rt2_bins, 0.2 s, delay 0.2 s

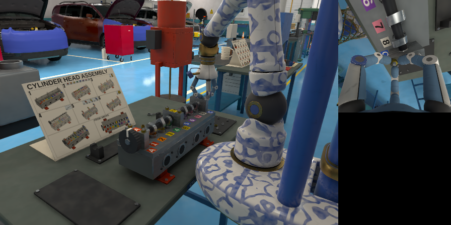R 350 -205 178, 0 0 -100, 64 -77 0, 18, tips 0 -17 133, 15 8 132, -15 9 133. Base. Camera -86 712 507, 52 -77 -37, -82 -57 2

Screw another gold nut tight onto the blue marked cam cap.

0 128 128 128 128 128 213 223 128 128 128 128 128 128 128 128 128 128 128 128
